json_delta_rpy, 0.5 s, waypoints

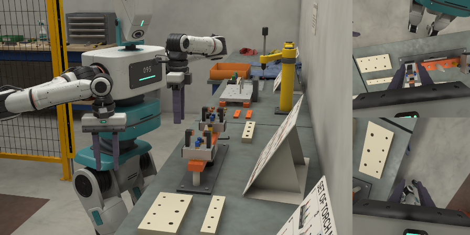R 283 -386 136, 0 0 -100, -82 -57 0, 43. L 367 -107 235, 0 0 -100, -34 94 0, 41. Base. Camera 1157 -1274 649, -54 79 -28, 83 56 -1

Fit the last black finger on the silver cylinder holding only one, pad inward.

{"right": {"position": {"x": -0.3, "y": -0.4, "z": -0.2}, "rotation": {"roll": -0.2, "pitch": -0.2, "yaw": 0.0}}, "left": {"position": {"x": -85.9, "y": -5.3, "z": 6.0}, "rotation": {"roll": -0.1, "pitch": 0.3, "yaw": 0.0}}, "base": {"forward": 0.0, "left": 0.1, "turn_left": 0.0}}
